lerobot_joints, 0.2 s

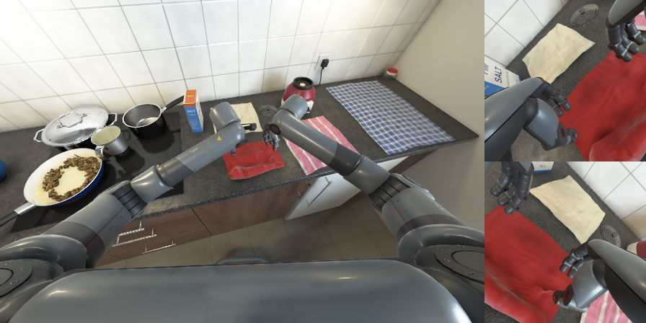R joints 37 41 -43 98 44 -78 30, 592 -148 969, -26 -9 -96, 91 31 -27, 34, tips 17 21 123, 26 72 125, 6 72 124, -15 72 121. L joints 39 23 -49 97 26 -92 64, 563 24 978, -26 -3 -96, -96 -8 26, 32, tips 17 -23 123, 26 -71 125, 6 -71 124, -15 -72 121. Torso joints 776. Base. Head -2 55. Camera 122 -3 1520, 57 -2 -82, -3 -100 0
{"right_j1.pos": 36.7, "right_j2.pos": 40.6, "right_j3.pos": -43.0, "right_j4.pos": 98.1, "right_j5.pos": 44.3, "right_j6.pos": -77.7, "right_j7.pos": 29.8, "right_grip.pos": 36, "right_thumb_x.pos": 16.6, "right_thumb_y.pos": 21.4, "right_thumb_z.pos": 123.5, "right_index_x.pos": 25.8, "right_index_y.pos": 72.2, "right_index_z.pos": 124.6, "right_middle_x.pos": 5.6, "right_middle_y.pos": 71.9, "right_middle_z.pos": 124.4, "right_ring_x.pos": -14.9, "right_ring_y.pos": 72.4, "right_ring_z.pos": 121.2, "left_j1.pos": 39.5, "left_j2.pos": 23.4, "left_j3.pos": -49.3, "left_j4.pos": 97.3, "left_j5.pos": 26.3, "left_j6.pos": -92.0, "left_j7.pos": 63.7, "left_grip.pos": 34, "left_thumb_x.pos": 16.5, "left_thumb_y.pos": -22.5, "left_thumb_z.pos": 123.4, "left_index_x.pos": 25.7, "left_index_y.pos": -71.3, "left_index_z.pos": 124.7, "left_middle_x.pos": 5.6, "left_middle_y.pos": -71.5, "left_middle_z.pos": 124.4, "left_ring_x.pos": -14.8, "left_ring_y.pos": -71.6, "left_ring_z.pos": 121.0, "t1.pos": 776.0, "forward.pos": 0.0, "left.pos": 0.0, "turn_left.pos": 0.0, "pan.pos": -1.9, "tilt.pos": 55.1}

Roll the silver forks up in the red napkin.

{"right_j1.pos": 35.9, "right_j2.pos": 40.9, "right_j3.pos": -42.7, "right_j4.pos": 98.4, "right_j5.pos": 41.3, "right_j6.pos": -72.8, "right_j7.pos": 30.3, "right_grip.pos": 37, "right_thumb_x.pos": 16.7, "right_thumb_y.pos": 20.7, "right_thumb_z.pos": 123.4, "right_index_x.pos": 25.7, "right_index_y.pos": 72.9, "right_index_z.pos": 124.5, "right_middle_x.pos": 5.6, "right_middle_y.pos": 72.5, "right_middle_z.pos": 124.5, "right_ring_x.pos": -14.6, "right_ring_y.pos": 72.9, "right_ring_z.pos": 121.2, "left_j1.pos": 39.0, "left_j2.pos": 24.6, "left_j3.pos": -50.6, "left_j4.pos": 97.9, "left_j5.pos": 21.6, "left_j6.pos": -88.3, "left_j7.pos": 64.7, "left_grip.pos": 37, "left_thumb_x.pos": 16.6, "left_thumb_y.pos": -20.8, "left_thumb_z.pos": 123.4, "left_index_x.pos": 25.7, "left_index_y.pos": -72.3, "left_index_z.pos": 124.7, "left_middle_x.pos": 5.6, "left_middle_y.pos": -72.5, "left_middle_z.pos": 124.4, "left_ring_x.pos": -14.7, "left_ring_y.pos": -73.3, "left_ring_z.pos": 121.0, "t1.pos": 775.6, "forward.pos": 0.0, "left.pos": 0.0, "turn_left.pos": 0.0, "pan.pos": -1.9, "tilt.pos": 55.1}
